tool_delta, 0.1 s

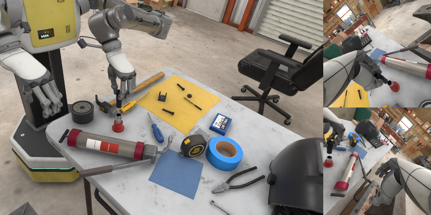R -258 424 483, 1 100 -6, 89 -4 -46, 70, tips 12 8 134, 25 94 136, 7 94 135, -11 95 132. L -77 492 658, 0 100 0, -74 0 67, 15, tips 16 -33 134, 25 -64 136, 7 -65 136, -11 -59 131. Camera 1405, 9 63 77, 99 -15 0

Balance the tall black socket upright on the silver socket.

R500500500t500500499m500499500r500500500 L500500500500500500485t500495499i500502499m500502499r500500500
